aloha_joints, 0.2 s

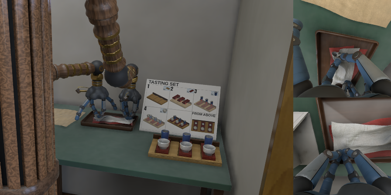R joints 4 30 -10 58 5 -88 -40, 754 -226 29, 0 0 -100, 71 70 0, 0, tips 0 -8 179, 11 0 180, 0 7 181, -11 0 180. L joints -15 30 -18 61 10 -89 -92, 685 -51 40, -1 -2 -100, 54 84 -2, 0, tips 0 5 175, 139 0 161, 0 -14 175, -139 0 161. Torso joints 561. Base. Camera -776 -558 617, 95 14 -28, 17 -98 6
[-0.264, 0.520, -0.311, 1.066, 0.174, -1.555, -1.606, 0.00, 0.000, 0.005, 0.175, 0.139, 0.000, 0.161, 0.000, -0.014, 0.175, -0.139, 0.000, 0.161, 0.077, 0.524, -0.180, 1.017, 0.090, -1.530, -0.704, 0.00, 0.000, -0.008, 0.179, 0.011, 0.000, 0.180, 0.000, 0.007, 0.181, -0.011, 0.000, 0.180, 0.561, 0.000, 0.000, 0.000]

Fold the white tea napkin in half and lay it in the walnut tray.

[-0.261, 0.538, -0.310, 1.033, 0.177, -1.539, -1.616, 0.00, 0.000, -0.010, 0.164, 0.140, 0.000, 0.160, 0.000, 0.000, 0.167, -0.139, 0.000, 0.161, 0.077, 0.524, -0.180, 1.015, 0.090, -1.529, -0.704, 0.00, 0.000, 0.022, 0.158, -0.032, 0.000, 0.146, 0.000, -0.036, 0.147, 0.032, 0.000, 0.146, 0.561, 0.000, 0.000, 0.000]
